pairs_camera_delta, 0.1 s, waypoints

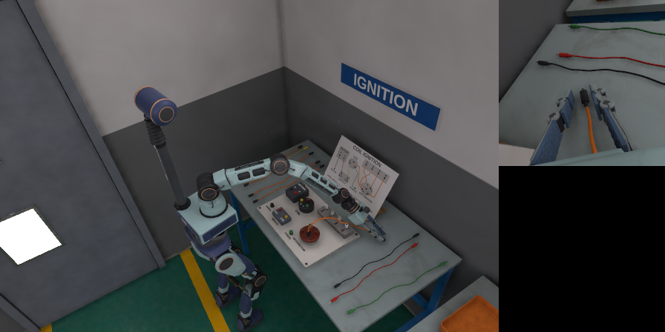R 655 341 1755, 72 69 5, -53 61 -59, 34. Base. Camera 1518, -14 -75 -65

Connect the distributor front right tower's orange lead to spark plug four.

position x=+2 y=+11 z=+10 rotation rx=-0.7 ry=+1.1 rz=+0.0 | base forward=+0 left=+0 turn_left=+0.0
